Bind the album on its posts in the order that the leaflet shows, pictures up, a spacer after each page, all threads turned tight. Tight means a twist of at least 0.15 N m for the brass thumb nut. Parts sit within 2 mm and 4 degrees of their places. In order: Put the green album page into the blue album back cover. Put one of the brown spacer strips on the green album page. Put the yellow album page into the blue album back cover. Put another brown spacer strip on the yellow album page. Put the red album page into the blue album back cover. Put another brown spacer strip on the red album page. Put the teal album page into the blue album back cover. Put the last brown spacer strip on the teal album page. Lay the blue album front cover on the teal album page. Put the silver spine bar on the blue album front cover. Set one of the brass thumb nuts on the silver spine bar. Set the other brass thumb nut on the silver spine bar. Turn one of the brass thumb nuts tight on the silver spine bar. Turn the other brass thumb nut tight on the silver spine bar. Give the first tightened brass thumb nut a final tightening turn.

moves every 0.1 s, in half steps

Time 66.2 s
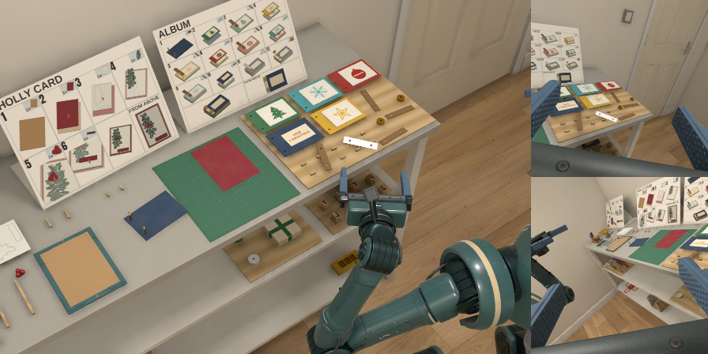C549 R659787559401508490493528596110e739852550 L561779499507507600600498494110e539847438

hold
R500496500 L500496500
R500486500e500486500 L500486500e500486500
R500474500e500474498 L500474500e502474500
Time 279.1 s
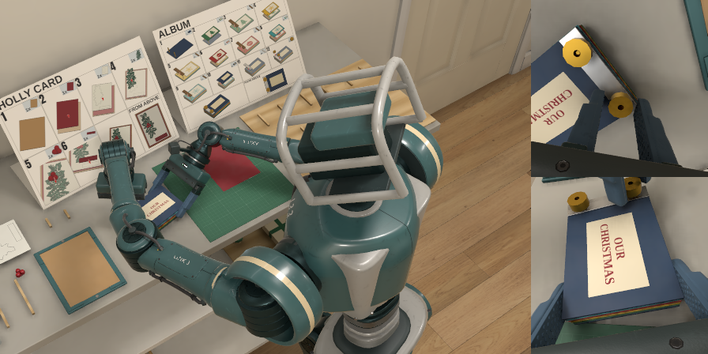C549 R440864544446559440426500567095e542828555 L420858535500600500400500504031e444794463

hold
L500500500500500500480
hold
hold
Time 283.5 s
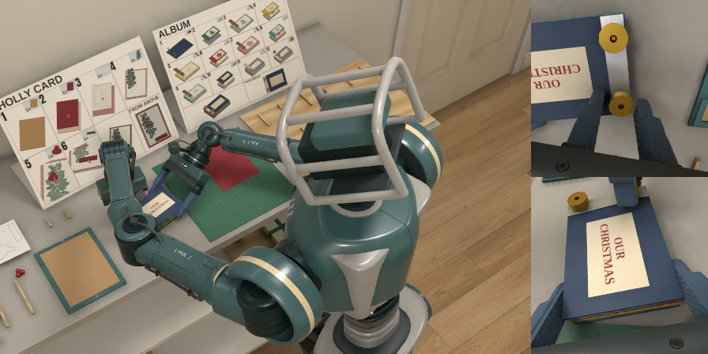C549 R440864544446559440426500567095e542828555 L421858535500600500415500447031e443790464

L500500500500398500500
L500500500500390500500
L500500498500388500500
L500500500500388500500
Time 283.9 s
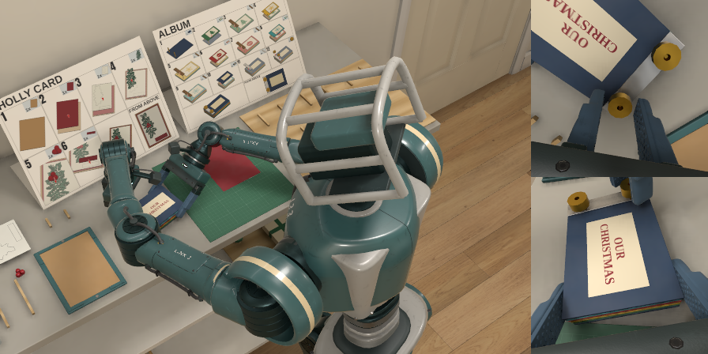C549 R440864544446559440426500567095e542828555 L421858535500600500481500402031e443790464

L500500500500388500500
L500500500500388500500
L500500500500388500500
L500500500500388500500
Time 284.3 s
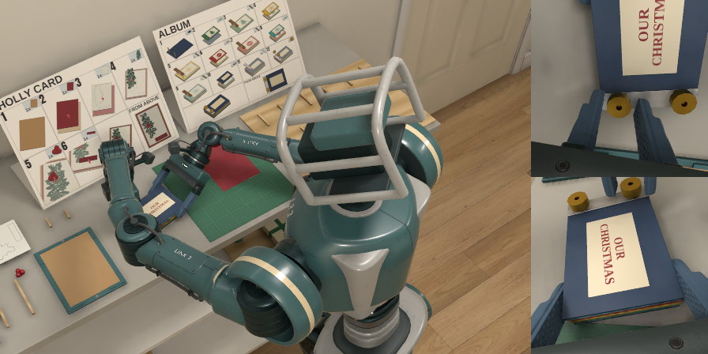C549 R440864544446559440426500567095e542828555 L420858535500600500551500414031e444790464

L500500500500388500500
L500500498500388500500
L500500500500388502500
L500500500500388502500
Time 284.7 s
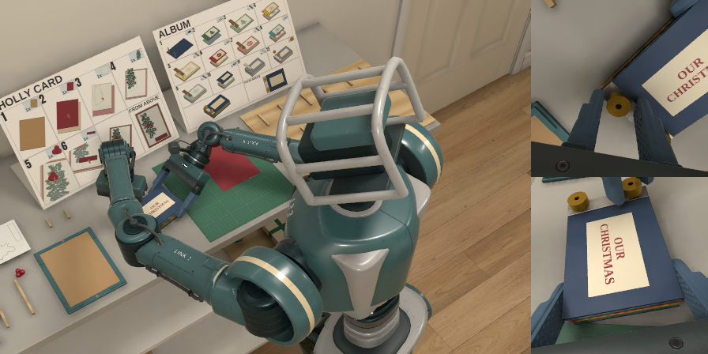C549 R440864544446559440426500567095e542828555 L420858535500600500598500480031e444791464

L500500500500388500500
L500500498500388500500
L500500500500388500500
L500500500500388500500
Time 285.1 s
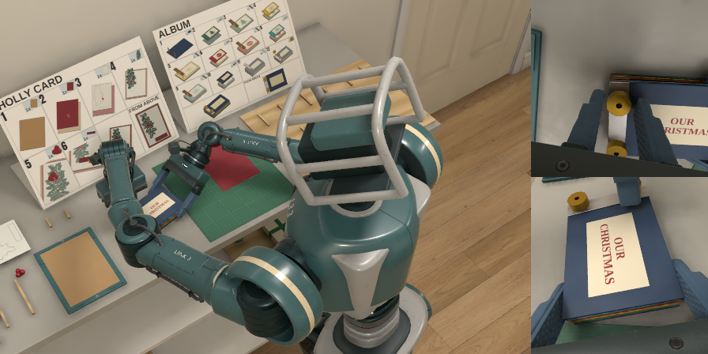C549 R440864544446559440426500567095e542828555 L420858535500600500574500567031e444791464

L500500500500388500500
L500500500500388502500e502510498
L500500500500388502500
L500502500500388500500
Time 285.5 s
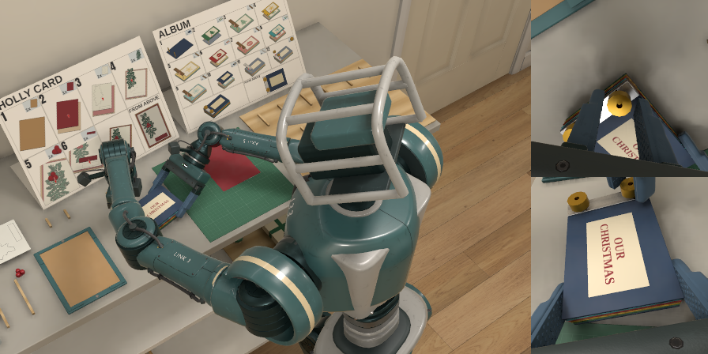C549 R440864544446559440426500567095e542828555 L420858535500600500510500599031e444793464

L500500500500388500500
L502500500500390500500
L502500500500390500500
L500500500500388500500
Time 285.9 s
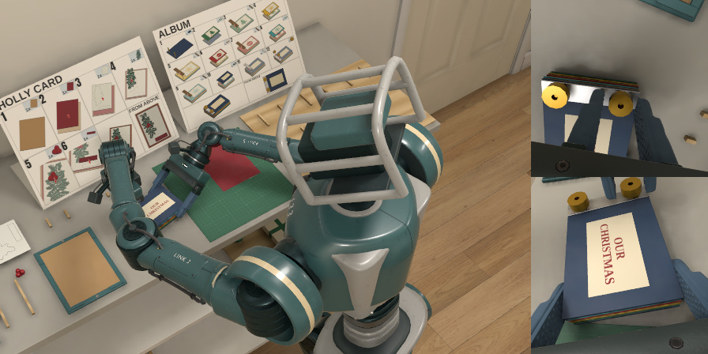C549 R440864544446559440426500567095e542828555 L421858535500600500434500575031e444793464

L500500500500388500500
L500500500500388500500
L500500500500412500500
L500500500500456500500
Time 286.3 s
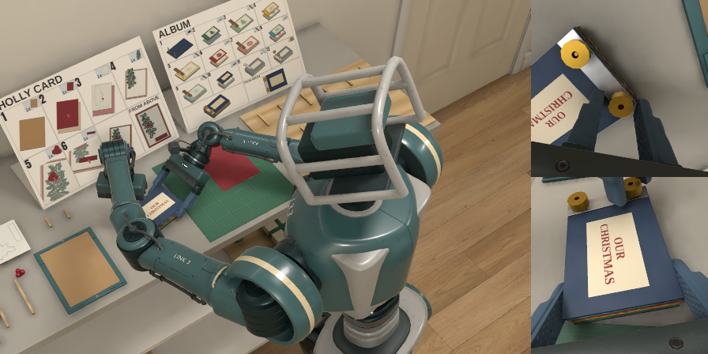C549 R440864544446559440426500567095e542828555 L421858535500600500400500508031e444794464

hold
hold
L500500500500502500480
hold
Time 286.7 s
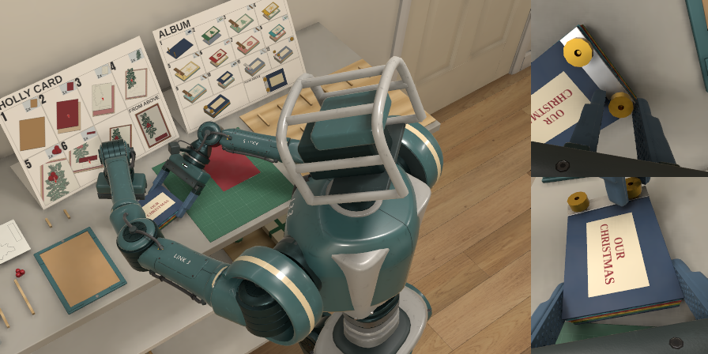C549 R440864544446559440426500567095e542828555 L420858535500600500400500503024e444794464

hold
L502500502500500500500
L502500502500524500500
L502500502500570500500
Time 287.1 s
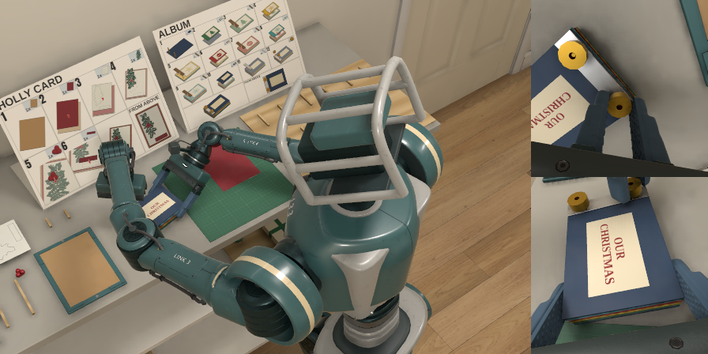C549 R440864544446559440426500567095e542828555 L420858535500600500401500516022e444794464

L502500502500602500500
L502500500500612500500
L502500500500612500500
L502500500500612498500
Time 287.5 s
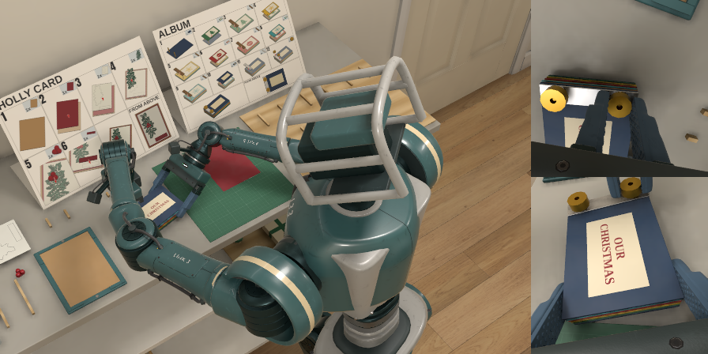C549 R440864544446559440426500567095e542828555 L420858535499600500445499583022e444793463

L502500500500612498500
L502500500500612500500
L502500500498612500500
L500500500498612500500
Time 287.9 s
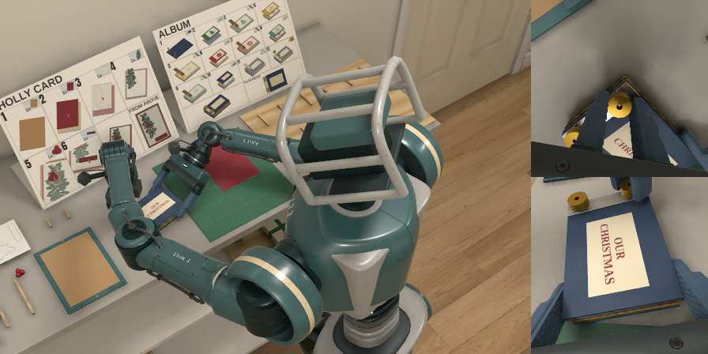C549 R440864544446559440426500567095e542828555 L420858535500600500514500599022e444792463

L500498502498612498500
L500498500500612498500
L502498500500612500500
L502500500500612500500
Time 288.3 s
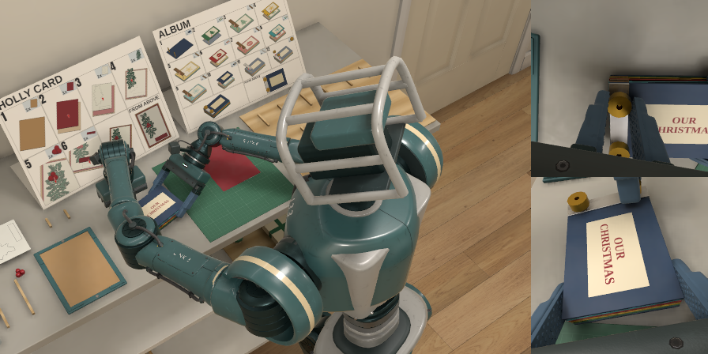C549 R440864544446559440426500567095e542828555 L420858535500600500583500556022e444792464

L502500500500612500500
L500500500500612500500
L500498500500612500500
L500498500498612500500
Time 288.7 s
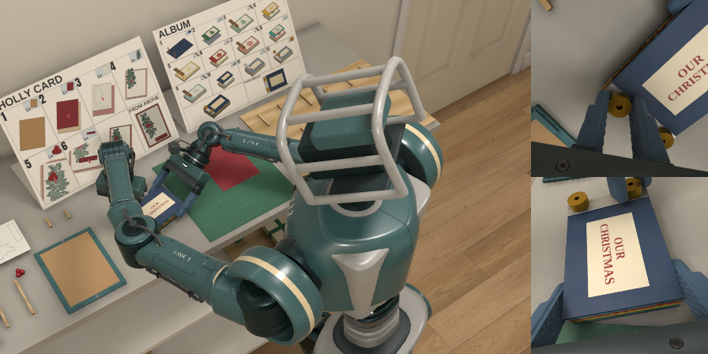C549 R440864544446559440426500567095e542828555 L420858535500600500597500476022e444791464

L502498500498612500500
L502500500500612500500
L502500500500612500500
L500498500500612500500
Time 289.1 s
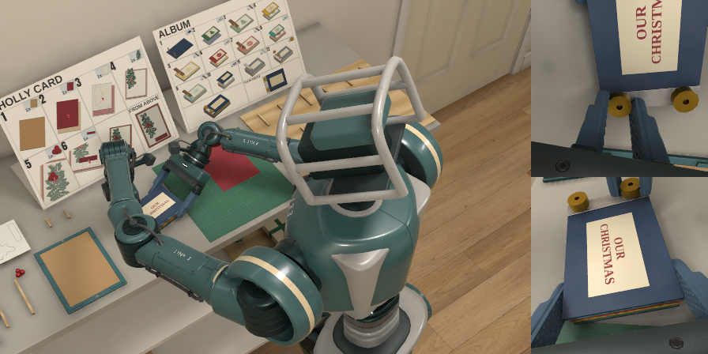C549 R440864544446559440426500567095e542828555 L420858534499600500538500408022e443791464

L500498500500612498500
L500498500500612498500
L502500500498612500500
L502498500498612500500
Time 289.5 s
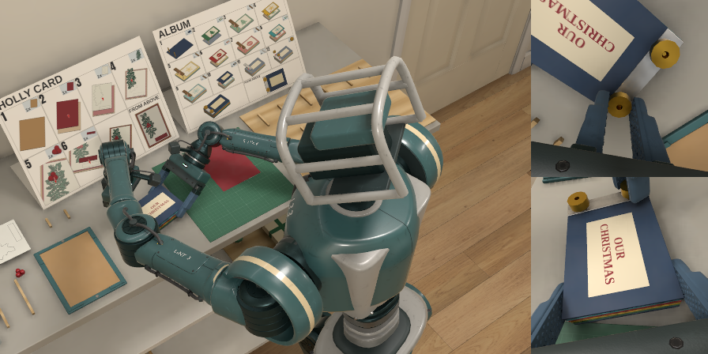C549 R440864544446559440426501567095e542828555 L420858535500600500467500406022e443790464

L502498500498612500500
L500498500500614500500
L500500500500588500500
L500500500500542500500
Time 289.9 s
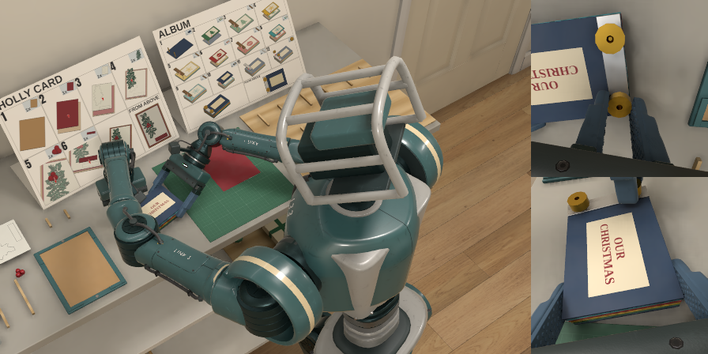C549 R440864544446559440426500567095e542828555 L420858535500600501409500458022e443790464

L502498500498512500500
hold
hold
L500500502
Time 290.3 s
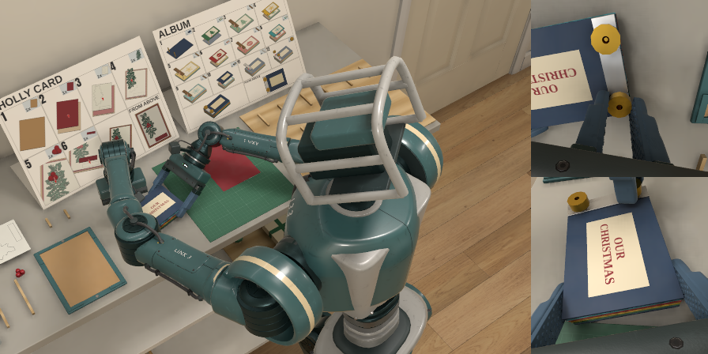C549 R440864544446559440426500567095e542828555 L420858534500600500408500460022e443790464

L500500502500498500510
L500500500500498500508
hold
hold
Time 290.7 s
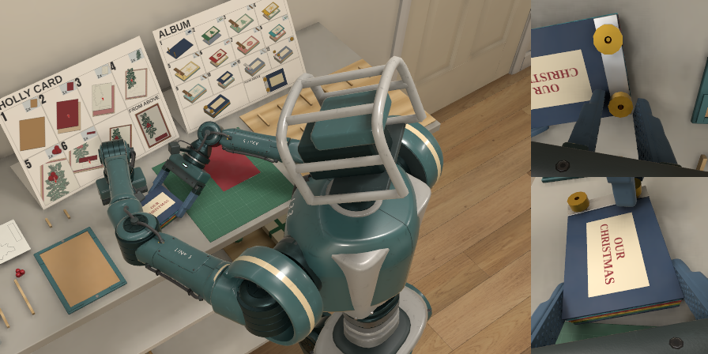C549 R440864545446559440426500567095e542828555 L421858535500600500409500459030e444790464

L500500500500476500500
L500500500500432500500
L500500500500400500500
L500500500500388500500
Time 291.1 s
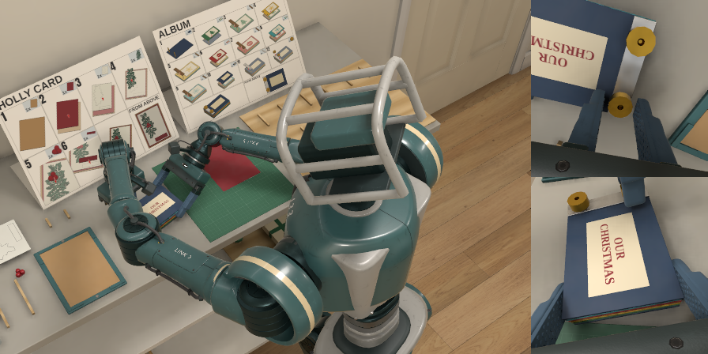C549 R440864545446559440426500567095e542828555 L420858535500600500434500425030e444790464

L500500500500388500500
L500500500500388500500
L500500500500388500500
L500500500500388500500
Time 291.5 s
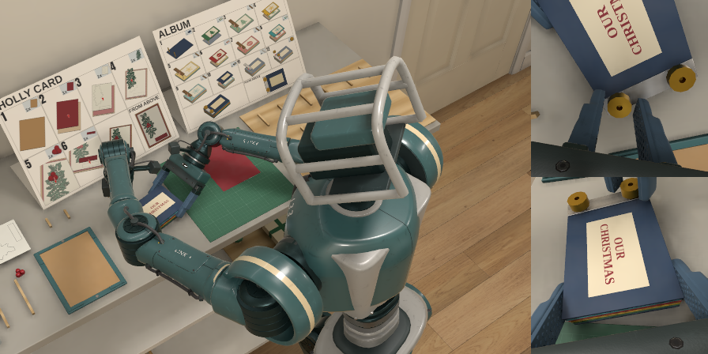C549 R440864544446559440426500567095e542828555 L420858535500600500512500401030e444790464

L500500500500388502500
L500500500500388502500
L500500498500388500500
L500500500500388500500
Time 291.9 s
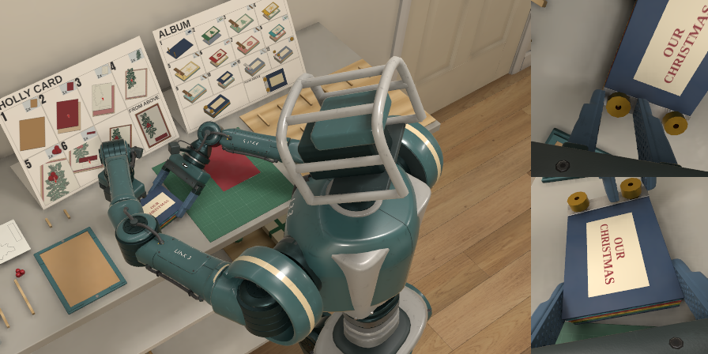C549 R440864544446559440426500567095e542828555 L420858535500600500587500451030e444790464

L500500500500388500500
L502500500502388500500
L500500498500388500500
L500500500500388500500
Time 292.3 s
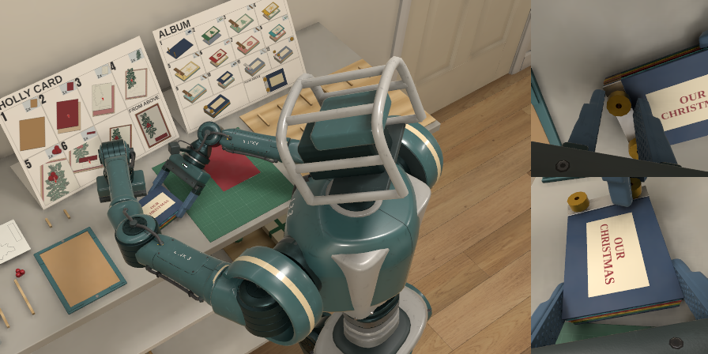C549 R440864544446559440426500567095e542828555 L420858535500600500595500531030e444791464

L500500502500388500500e502508502
L500500500500388500500
L500500498500388500500
L500500500500388502500
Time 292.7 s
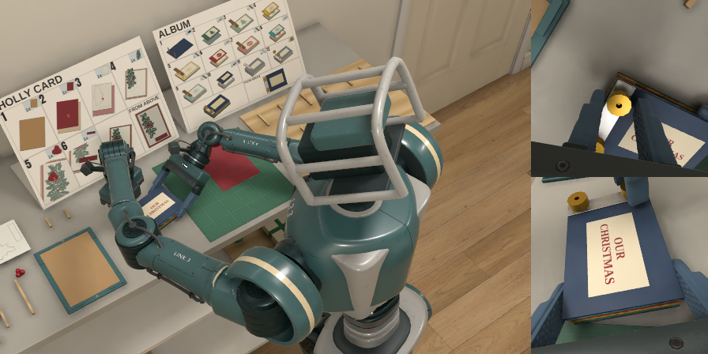C549 R440864544446559440426500567095e542828555 L420858535500600500550500587030e444792464

L500500500500388500500
L500500500500390500500
L500500500500388500500
L502500500500388500500
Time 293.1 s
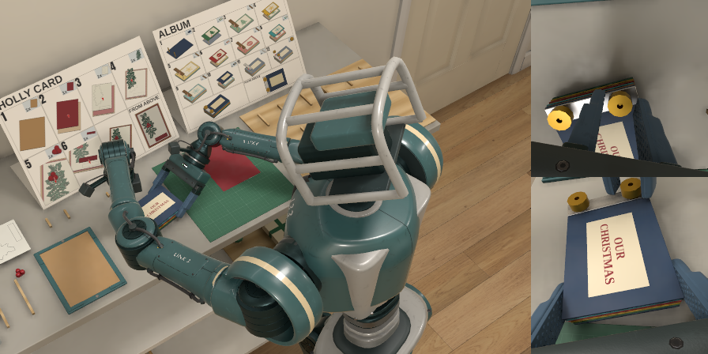C549 R440864544446559440426500567095e542828555 L420858535500600500459500591030e444793464

L500500500500388500500
L500500500500388500500
L500500500500388500500
L502500500500388500500
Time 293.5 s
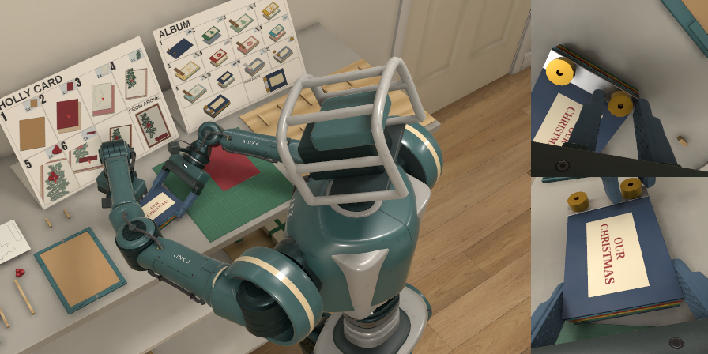C549 R440864544446559440426500567095e542828555 L420858535500600500405500531030e444793464

L500500500500414500500
L500500500500458500500
hold
hold
L500500500500500500480
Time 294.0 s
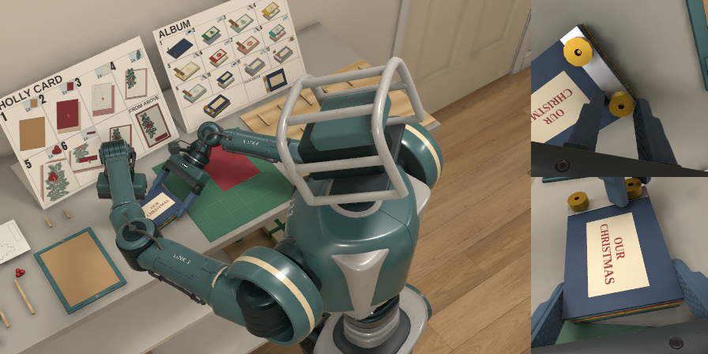C549 R440864544446559440426500567095e542828555 L421858535500600500400500503030e444794464

hold
hold
hold
hold
hold
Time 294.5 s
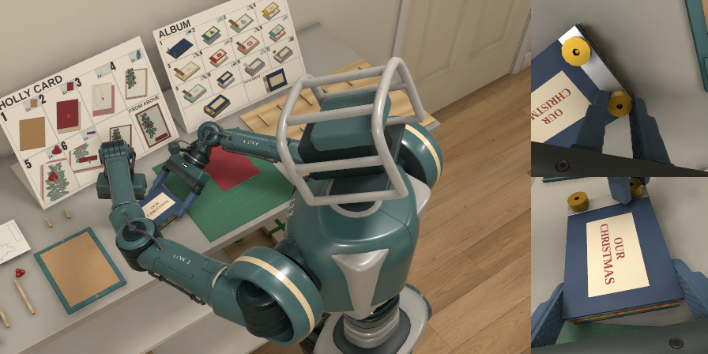C549 R440864544446559440426500567095e542828555 L420858535500600500400500502022e444794464

L502500500500524500500
L502500500500566500500
L500500500500596500500
L500500500500606498500
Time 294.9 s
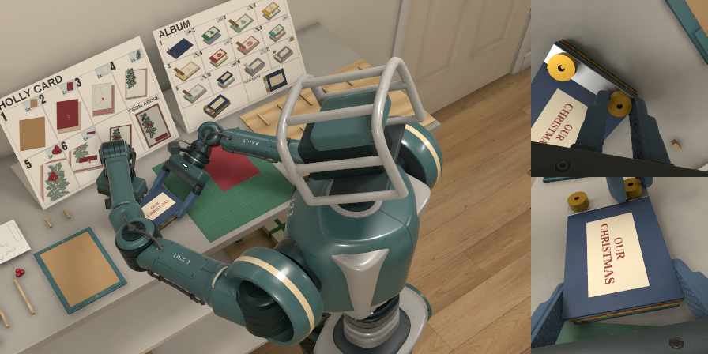C549 R440864544446559440426500567095e542828555 L420858535500600500409499542022e444793463

L500500500498608498500
L500500500498606500500
L500500500500606500500
L500500500500606500500
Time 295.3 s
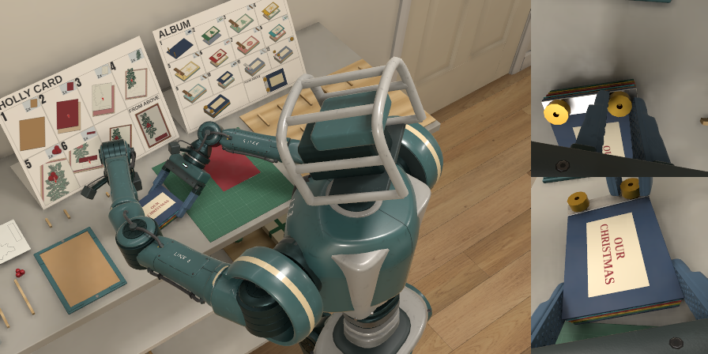C549 R440864544446559440426501567095e542828555 L420858535500600500467500594022e444792464

L500500500500606500500
L500500500500606500500
L502500500498606500500
L502500500498606500500
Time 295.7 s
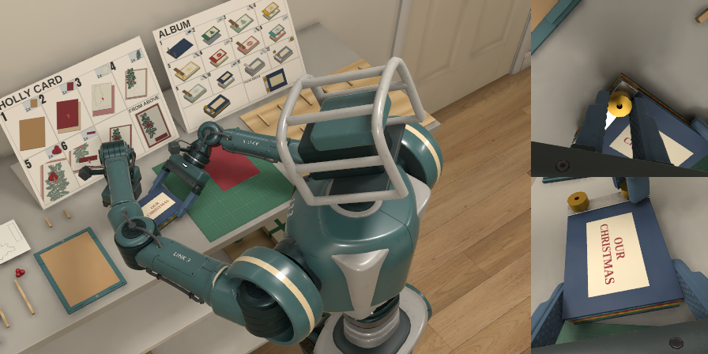C549 R440864544446559440426501567095e542828555 L420858535500600500543500590022e443792463

L500500500498606500500
L500500500500606498500
L502500500500608500500
L502500500500608500500
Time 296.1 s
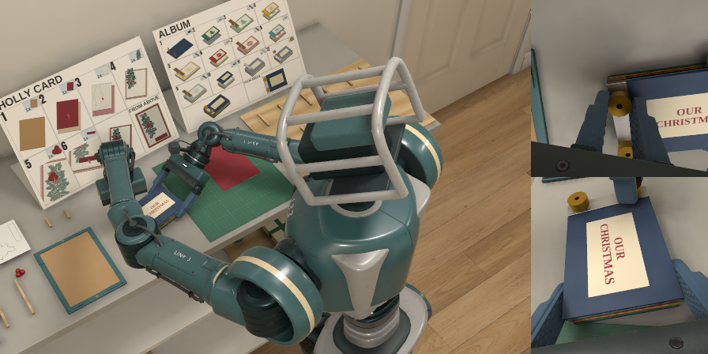C549 R440864545446559440426500567095e542828555 L420858535500600500591500542022e443791464

L502500500500606500500
L500500502500606500500
L502500502500606500500
L502500502500606500500
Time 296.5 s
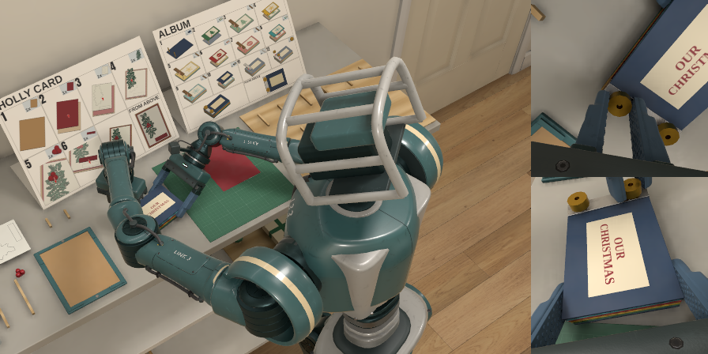C549 R440864545446559440426500567095e542828555 L420858535500600500590500456022e443791464

L502500500500608500500
L502500500500608500500
L502500500498608500500
L502500500498608498500
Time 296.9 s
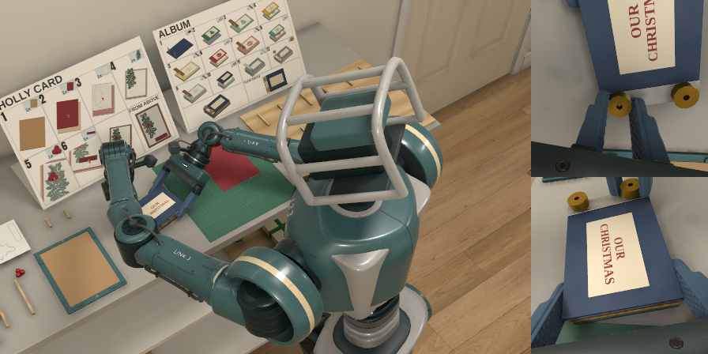C549 R440864545446559440426500567095e542828555 L420858535499600500532500405022e443790464

L500500500500606498500
L500500500500606500500
L500500500500584500500
L502498500498544500500
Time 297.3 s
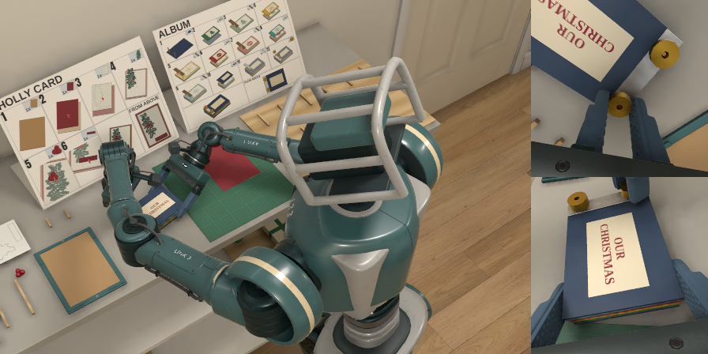C549 R440864545446559440426500568095e542828555 L420858535500600500461500408022e443790464

hold
hold
hold
hold
L500500500500508500500
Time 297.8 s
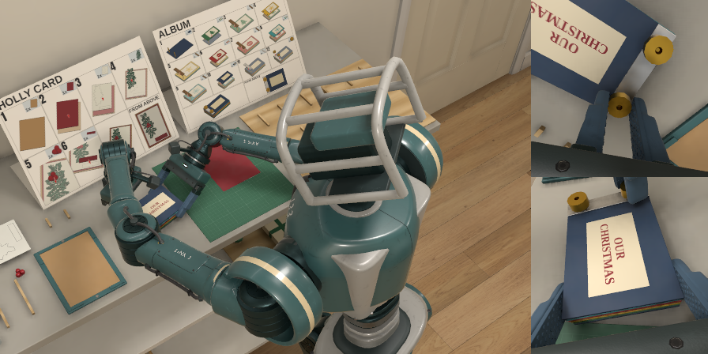C549 R440864544446559440426500567095e542828555 L420858535500600500457500410022e443790464

L500500500500540500500
L502500500500574500500
L502500500500592500500
L502500500500590500500
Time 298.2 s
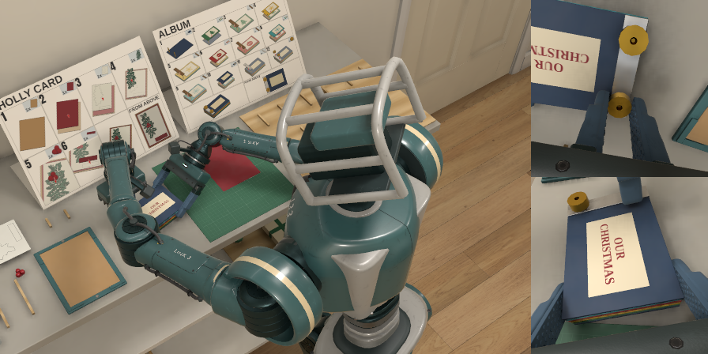C549 R440864545446559440426500568095e542828555 L420858535500600500422500438022e443790464

L500498500498558500500
hold
hold
hold
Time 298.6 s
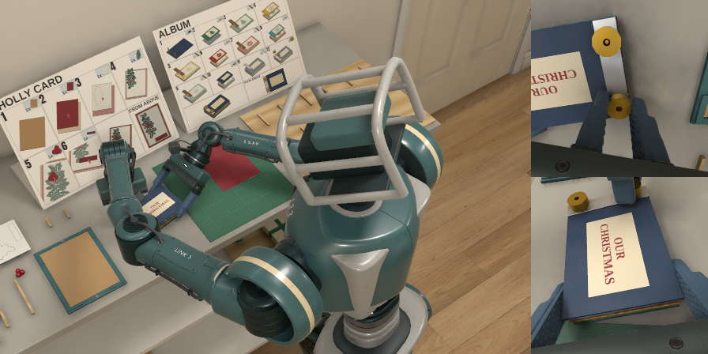C549 R440864545445559441426500568095e542828555 L420858534500600500409500459022e443790464

L500500502502500500510
hold
hold
hold
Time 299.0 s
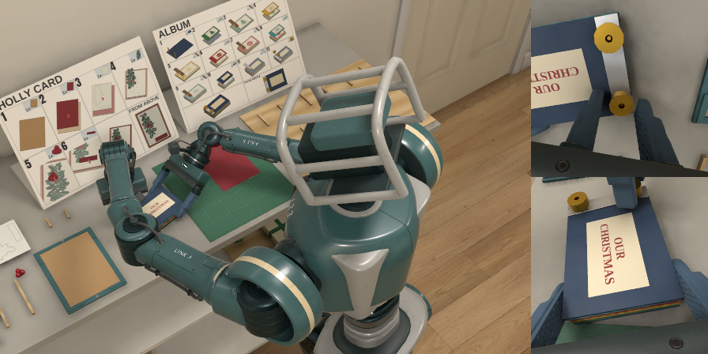C549 R440864544446559440426500567095e542828555 L421858535500600500409500459032e443790464

L500496498500498500500
L500490498500492500500
L502482498500484500500
L505478495500476500500
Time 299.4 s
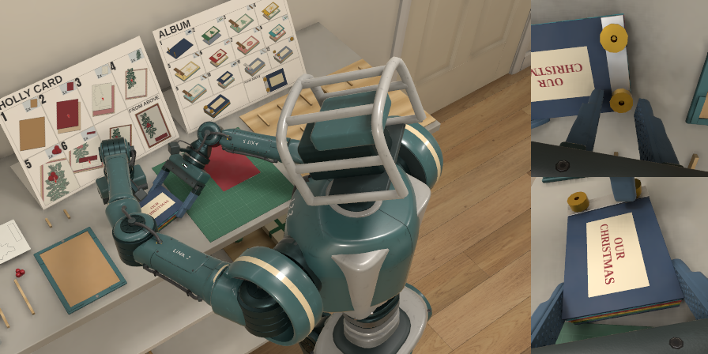C549 R440864544446559440426500567095e542828555 L421855534500600500412500452032e442789463

L513482488500472500500
L519492479500468500500
L525498473500466500500
L529500472500466498500
